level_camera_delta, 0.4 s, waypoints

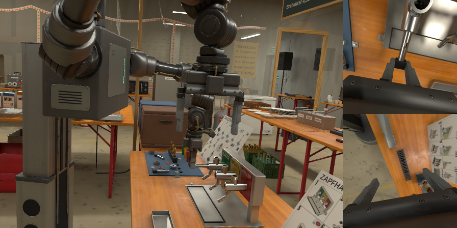R 86 117 623, 0 100 0, 100 0 8, 110. L 113 390 1200, -1 100 0, 15 0 -99, 25. Base. Camera 1287, 1 15 99, 100 -7 0

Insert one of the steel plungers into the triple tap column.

R500500500 L510500502500500500492 B500500500
